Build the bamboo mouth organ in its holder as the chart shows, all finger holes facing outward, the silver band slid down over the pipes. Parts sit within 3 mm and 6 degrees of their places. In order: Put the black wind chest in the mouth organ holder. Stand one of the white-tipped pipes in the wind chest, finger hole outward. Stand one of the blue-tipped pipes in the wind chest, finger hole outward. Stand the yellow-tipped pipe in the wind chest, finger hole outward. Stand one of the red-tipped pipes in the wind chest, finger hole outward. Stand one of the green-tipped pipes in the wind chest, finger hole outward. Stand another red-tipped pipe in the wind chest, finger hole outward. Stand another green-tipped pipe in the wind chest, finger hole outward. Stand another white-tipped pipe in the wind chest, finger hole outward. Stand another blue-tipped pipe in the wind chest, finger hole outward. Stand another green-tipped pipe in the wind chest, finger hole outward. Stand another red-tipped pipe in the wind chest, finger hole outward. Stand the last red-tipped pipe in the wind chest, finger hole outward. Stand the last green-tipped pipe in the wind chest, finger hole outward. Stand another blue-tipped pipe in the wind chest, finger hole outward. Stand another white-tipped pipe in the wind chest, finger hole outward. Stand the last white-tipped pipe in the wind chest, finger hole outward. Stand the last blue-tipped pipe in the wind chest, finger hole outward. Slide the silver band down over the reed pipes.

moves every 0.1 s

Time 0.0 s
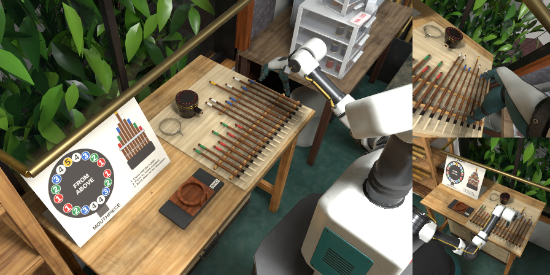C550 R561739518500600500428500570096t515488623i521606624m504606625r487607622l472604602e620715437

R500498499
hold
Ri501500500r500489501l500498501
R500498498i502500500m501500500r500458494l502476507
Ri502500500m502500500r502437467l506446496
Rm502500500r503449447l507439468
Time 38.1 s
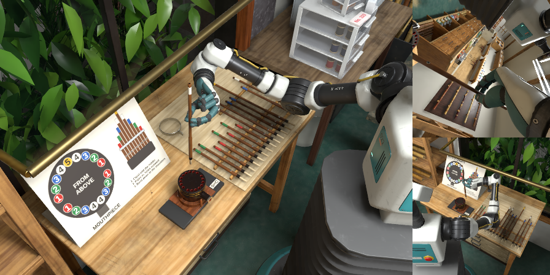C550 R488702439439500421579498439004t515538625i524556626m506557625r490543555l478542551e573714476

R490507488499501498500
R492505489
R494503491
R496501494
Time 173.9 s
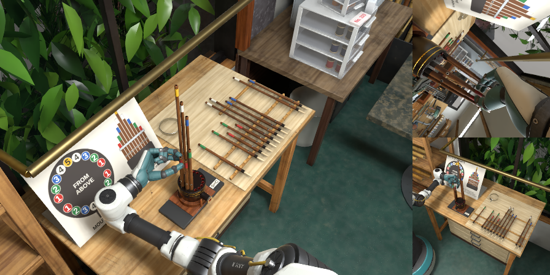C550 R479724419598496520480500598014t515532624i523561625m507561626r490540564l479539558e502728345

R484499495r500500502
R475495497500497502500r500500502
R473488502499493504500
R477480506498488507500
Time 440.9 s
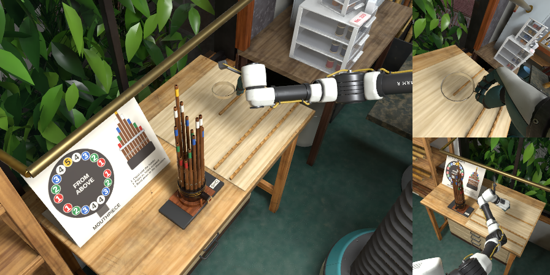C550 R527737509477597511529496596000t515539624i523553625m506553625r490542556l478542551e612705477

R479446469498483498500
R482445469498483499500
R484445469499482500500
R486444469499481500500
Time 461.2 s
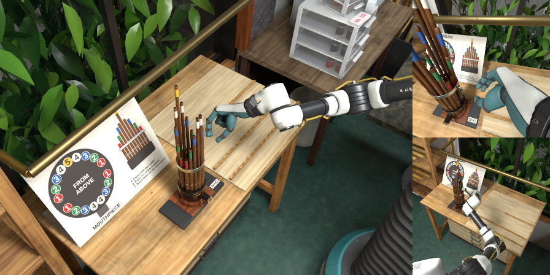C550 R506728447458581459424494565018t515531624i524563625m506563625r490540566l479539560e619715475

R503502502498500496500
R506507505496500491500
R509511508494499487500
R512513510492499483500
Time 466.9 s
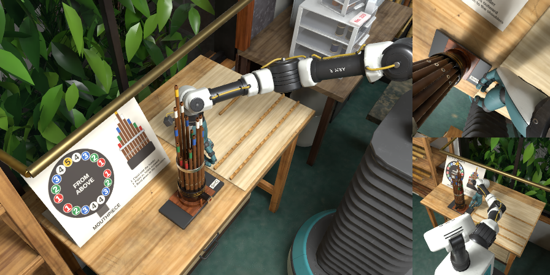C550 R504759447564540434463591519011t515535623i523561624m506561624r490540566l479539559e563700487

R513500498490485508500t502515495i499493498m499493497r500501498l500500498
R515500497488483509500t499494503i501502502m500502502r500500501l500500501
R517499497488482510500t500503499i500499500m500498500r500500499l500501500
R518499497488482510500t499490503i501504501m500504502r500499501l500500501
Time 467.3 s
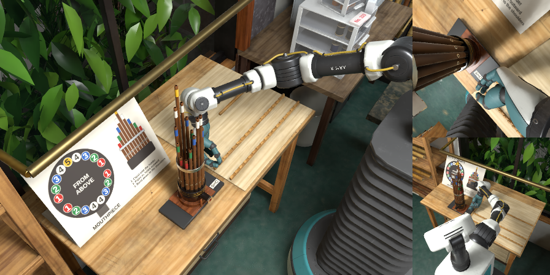C550 R510759446573539444450586494004t516539623i524559625m506558624r490541565l479539559e565699492

R518499496488482510500m500502501
R518499495488482511500i500502501r500500501
R518499495488483511500
R519499495488483511500
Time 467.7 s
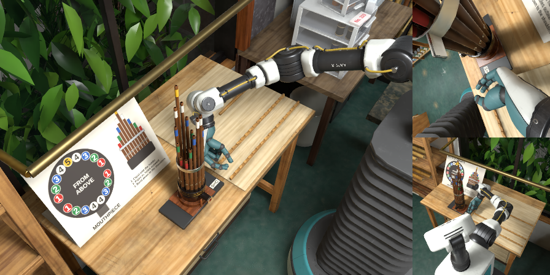C550 R517760445580542458443574466012t515534624i524560625m506560625r490540566l479539559e567697498

R520499494488483511500
R520500493488483511500
R520500492487483511500
R519500491487484512500
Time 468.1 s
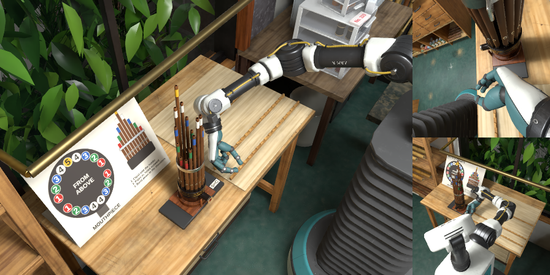C550 R525761443582549470444556439012t515533624i523560625m506560625r490540566l479539559e569695502

R519500491487484512500
R519501489487484513500
R517500488487485513500
R514498486488486514500
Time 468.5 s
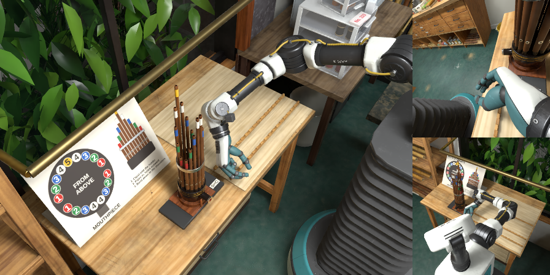C550 R532762439578559478453533418012t515533624i523560625m506560625r490540566l479539559e570694504

R512497484487486514500
R510496481487486515500
R508494480487487515500
R506492479487488515500
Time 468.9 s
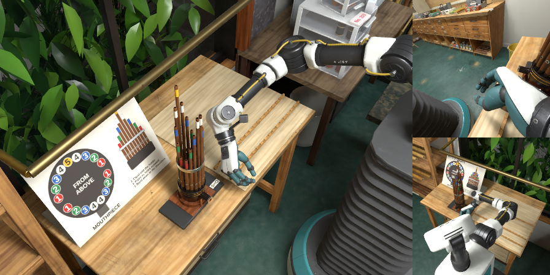C550 R536762432569570481465510407012t515533624i523560625m506560625r490540566l479539559e571695504

R505492478486489516500
R504491478486489516500
R503490478487489516500
R503490477487490517500
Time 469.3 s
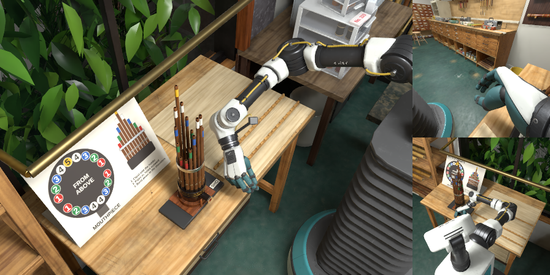C550 R537759422554581476484482403012t515533624i523560625m506560625r490540566l479539559e571697503

R503490478487490517500
R504489478486490517500
R505489478486491517500
R505488478487491517500
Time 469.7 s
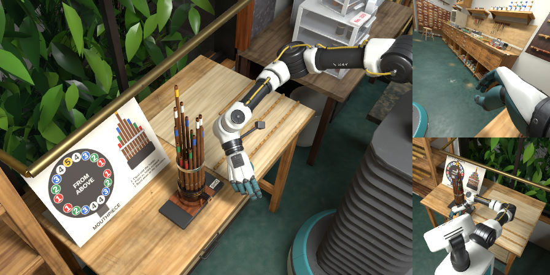C550 R537755412536587466505461408012t515533624i523560625m506560625r490540566l479539559e571698502

R505488478487491518500
R506488478486491518500
R507489479486492517500
R508489480486492518500
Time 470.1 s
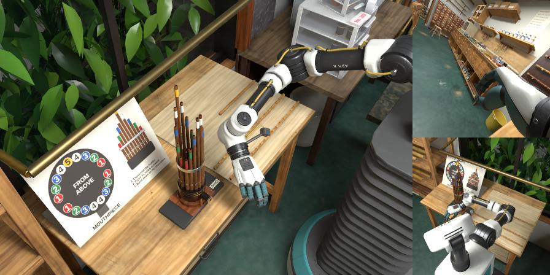C550 R539751403519586452528448419012t515533624i523560625m506560625r490540566l479539559e572701501

R508488480487493518500
R509489481488493517500
R508490484489494515500
R507491487491495512500
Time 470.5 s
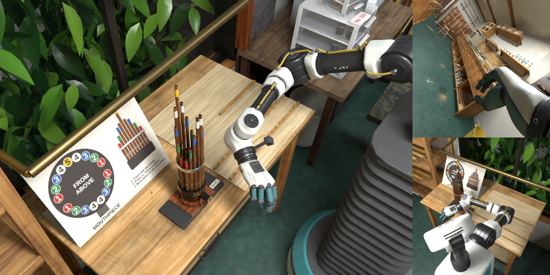C550 R541746395504579438549445433012t515533624i523560625m506560625r490540566l479539559e572703500

R504493491493497509500
R503496495
R502498498499499501500
hold
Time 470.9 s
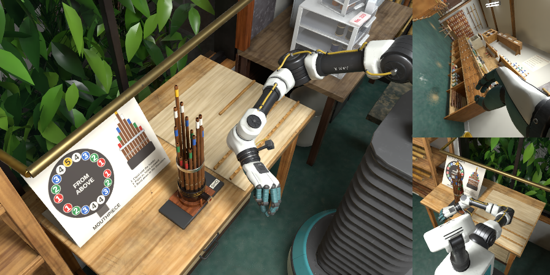C550 R542745392500575434556445438012t515533624i523560625m506560625r490540566l479539559e573704499

hold
hold
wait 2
R501500499
hold
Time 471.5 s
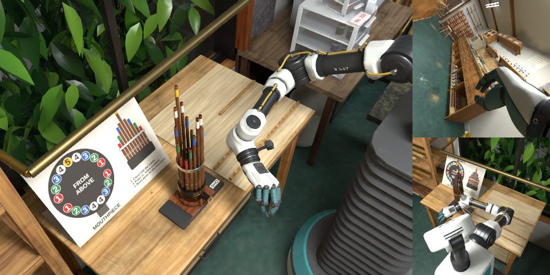C550 R542745392500575434556445438012t515533624i523560625m506560625r490540566l479539559e573704499

hold
hold
B501499497
B503496487
B506491473
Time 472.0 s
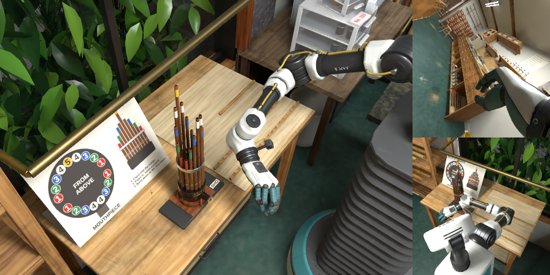C550 R542745393500575434555445438012t515533624i523560625m506560625r490540566l479539559e573705500

R499499500 B509486459
B512481447
B514478438
B515476431
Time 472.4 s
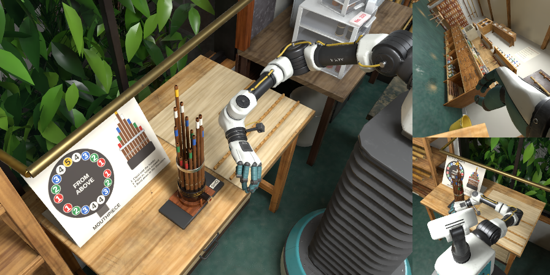C550 R530745411491575434547445431012t515533624i523560625m506560625r490540566l479539559e576704515

B515475427
B516474425
B516475427
B515476432
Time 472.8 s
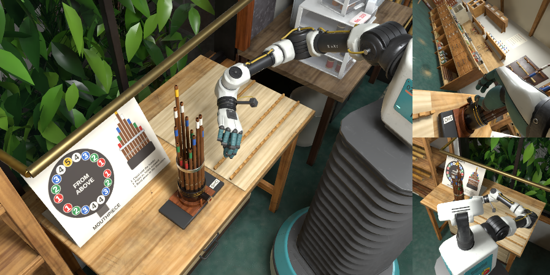C550 R515745448475575438528445422012t515533624i523560625m506560625r490540566l479539559e584704535

B513479440
B511483449
B508488463
B505492476
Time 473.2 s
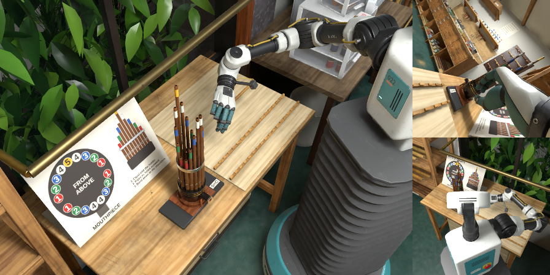C550 R510745473466575443516445418012t515533624i523560625m506560625r490540566l479539559e592705548

B502496490
hold
hold
hold
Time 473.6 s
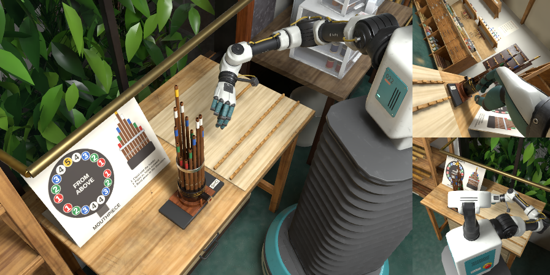C550 R511745475465575444515445418012t515533624i523560625m506560625r490540566l479539559e593705550

hold
hold
R498496495500499504500
R497492490499498509500
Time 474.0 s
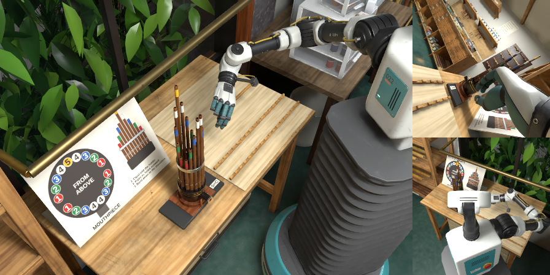C550 R510744475464574443516445418012t515533624i523560625m506560625r490540566l479539559e593705549

R495488486499496515500
R493485483499495519500
R492483481499495521500
R492483481499495522500
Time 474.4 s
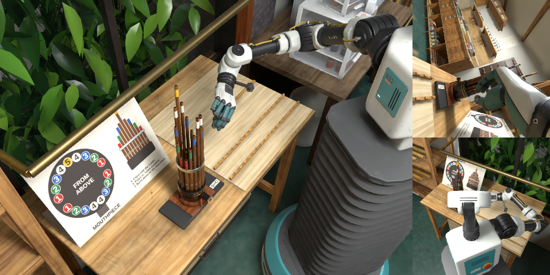C550 R507739468450562439535450421012t515533624i523560625m506560625r490540566l479539559e592708547

R493482480498495522500
R494482480498496522500
R494481480498496522500
R495481481499496522500
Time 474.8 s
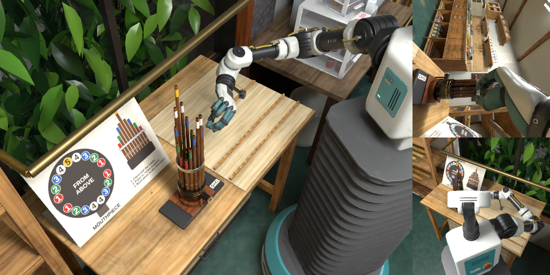C550 R503731460437542434554463425012t515533624i523560625m506560625r490540566l479539559e590713542

R495480480499496522500
R495479480499496522500
R495478480499496523500
R495478480499496522500
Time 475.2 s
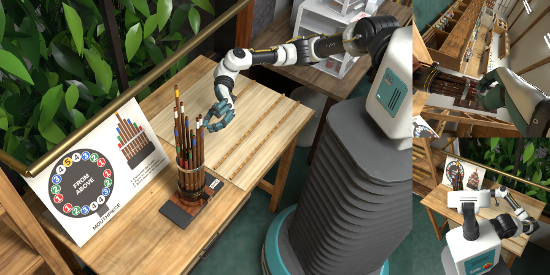C550 R501722452431519430568482429012t515533624i523560625m506560625r490540566l479539559e588718536

R495476480499497521500
R494477480499497518500
R493484483500498511500
R492492486500499505500
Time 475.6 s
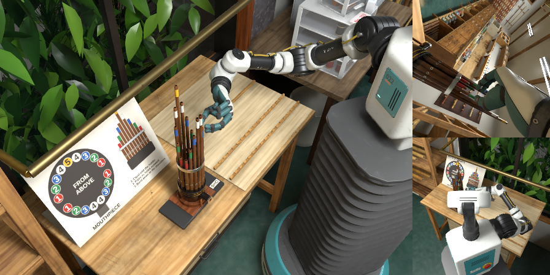C550 R498713445432501427573498432012t515533624i523560625m506560625r490540566l479539559e583722528

R494496491
R496498495
hold
hold
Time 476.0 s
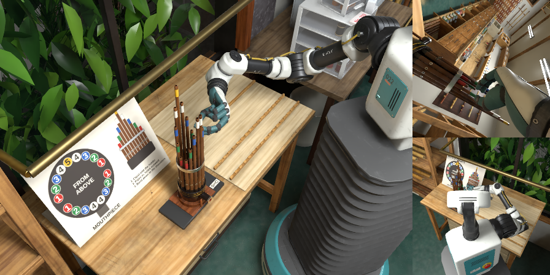C550 R495712442432500427573500432012t515533624i523560625m506560625r490540566l479539559e581724523

hold
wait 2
R502498499
hold
hold
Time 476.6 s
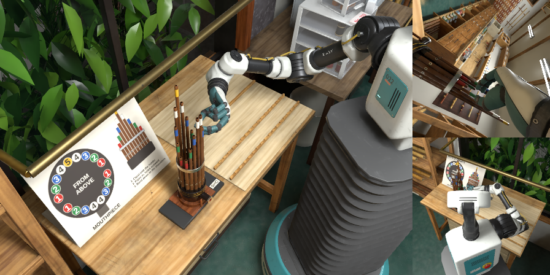C550 R496712442432500427573500432012t515533624i523560625m506560625r490540566l479539559e582724524

hold
R498498494501501500500
R494498489501502500500
R492498487500502501500
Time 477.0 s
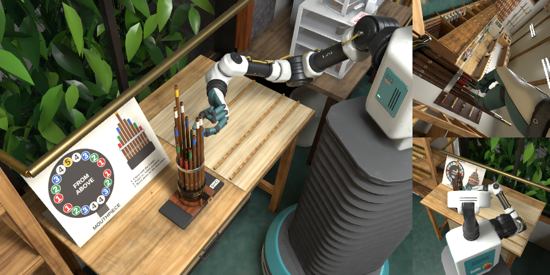C550 R494712439431500428572500431012t515533624i523560625m506560625r490540566l479539559e581725521

R492499488500502501500
R493499489
R494499491
R496499494
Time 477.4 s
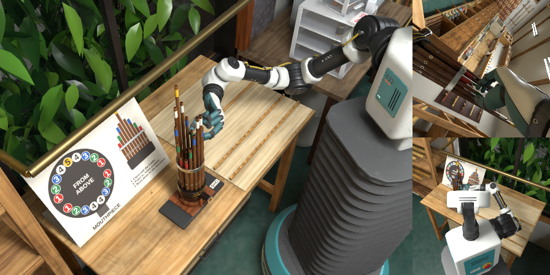C550 R490712435430500429571500430012t515533624i523560625m506560625r490540566l479539559e579728514

R498498497
hold
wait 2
Rt500504500i500495500m500495500
hold
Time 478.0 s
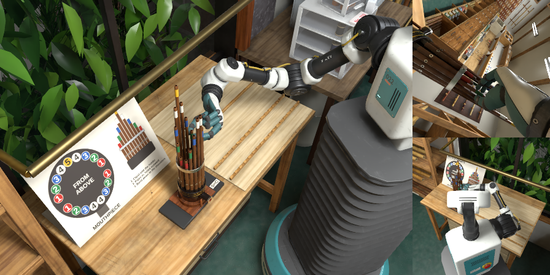C550 R490712435430500429571501430011t515534624i524559625m506559625r490540566l479539559e578728512

Ri500495500m500495500
Rt500499500i500499500m500499500
Rt500501499r500500499
Rt500502499m500500499l500500499
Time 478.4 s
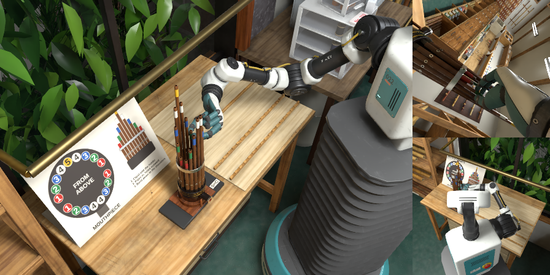C550 R490712435430500429571501430008t515534624i524556626m506556626r490540566l479539559e578728512

Rt500504499i500498499m500499499r500500498
Rt500503500l500500498
hold
hold
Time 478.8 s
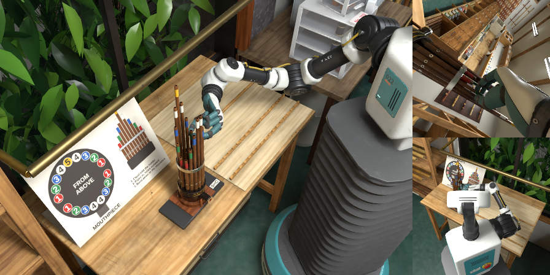C550 R490712435430500429571501430007t515535624i524556625m506557625r490540564l478539557e578728512

hold
hold
R501498499500501500500
R502498498500503500500
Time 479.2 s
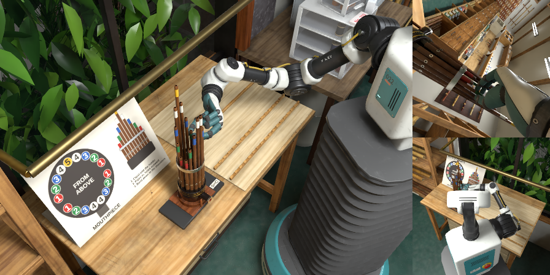C550 R490712435430500429571500430007t515535625i524556625m506557625r490540564l478539557e578728512

R502498498500506500500
R503498497500509500500
R503499497500511500500
R503498498500511500500
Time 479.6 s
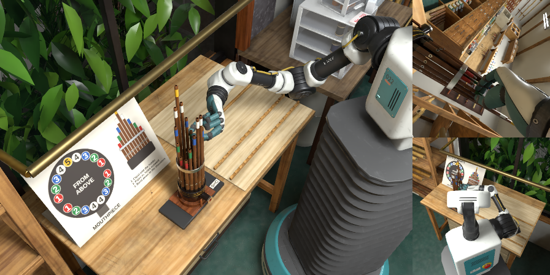C550 R490712435423500436564500423007t515535625i524556625m506557625r490540564l478539557e583731511

R503498498500511500500
R502498498500509500500
R502498498500506500500
hold
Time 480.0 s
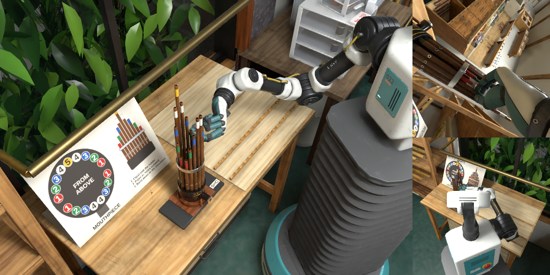C550 R490712435414500448552500414007t515535625i524556625m506556625r490540564l478539557e588735507

R501499499
hold
hold
Ri500499500m500499500
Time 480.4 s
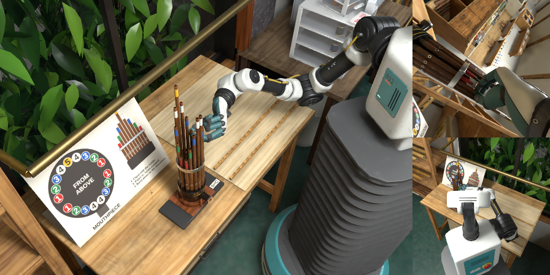C550 R490712435414500449551500414007t515535625i524556625m506556625r490540564l478539557e589735507

Rt500501500
Rt500499500i500501500m500501500
Rt500497500i500503500m500503500
hold
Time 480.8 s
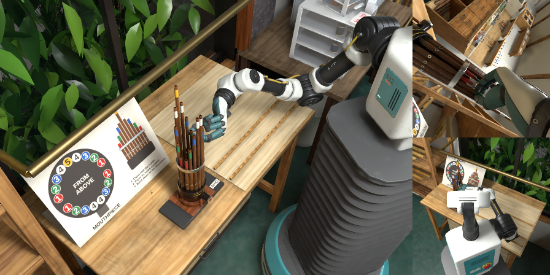C550 R490712435414500449551500414010t515533625i524558625m506558625r490540564l478539557e589735507

hold
Ri500502500m500502500
Rm500501500
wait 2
R511499505
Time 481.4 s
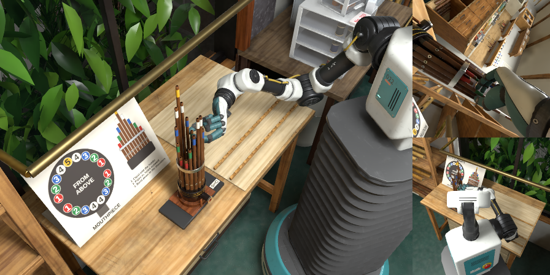C550 R490712435414500449551500414013t515532625i524560626m506560625r490540564l478539557e589735507

R520499512m500501500
R518500517502500494500t500501500r500500501l500500501
R510501520504499487500r500500502l500500502
R502504520506498483500
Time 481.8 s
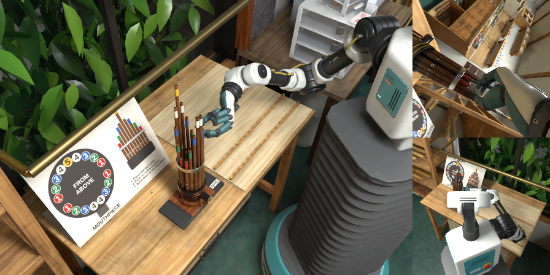C550 R496713442415510449552498414013t515532625i524561626m506561625r490540565l478539558e592731520

R498507519507497480500
R495508516507496479500
R494506512507496479500
R498505506506494479500
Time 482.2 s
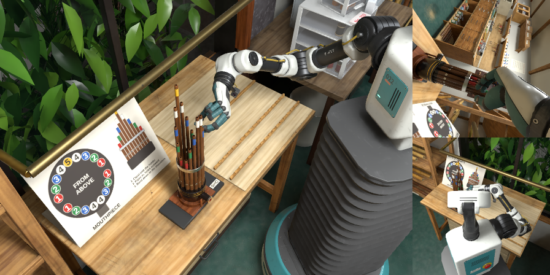C550 R495718449425539447554491417013t515533625i524560626m506561625r490540566l478539559e584724526

R503505501505493480500
R507506498505491480500
R510505495505490480500
R516503489503487483500
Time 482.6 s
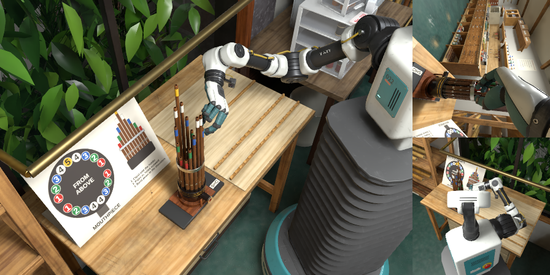C550 R497721449444560443559481422013t515533625i524560626m506561625r490540566l478539559e575722520

R521501483500484487500
R524498476495483495500
R524495472490483502500
R519493476486484508500
